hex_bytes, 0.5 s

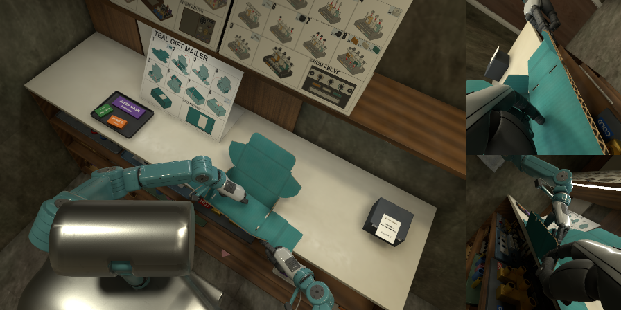R 187 1152 327, -24 89 39, -45 -46 77, 0, tips 33 78 94, 29 110 122, 5 40 64. L 59 1129 525, 10 97 23, -94 1 35, 46, tips 13 -5 124, 14 -87 126, 6 -44 73. Base. Camera 1945, 4 85 53, 100 -5 0

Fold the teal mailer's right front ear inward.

776A5786381C90E7CCFFF800800800800800800800800800800800800800800800826800800800800800800800800800800800800
